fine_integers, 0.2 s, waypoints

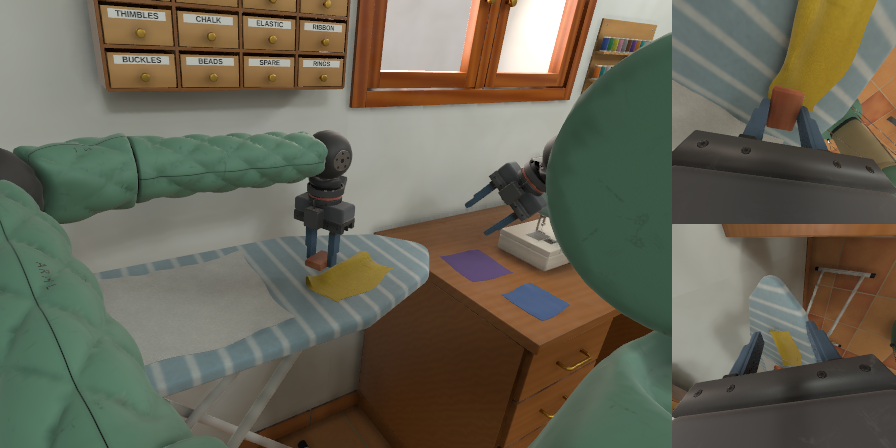R 595 -455 1002, 58 25 -78, -76 -17 -62, 60. L 693 -124 930, 0 0 -100, -91 -42 0, 39. Camera 30 278 1353, 76 -50 -41, -52 -85 7
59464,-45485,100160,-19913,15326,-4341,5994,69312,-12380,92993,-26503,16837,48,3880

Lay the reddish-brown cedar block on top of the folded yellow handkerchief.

59495,-45481,100170,-19911,15315,-4333,5994,69742,-17719,92724,-25508,18310,5,2825
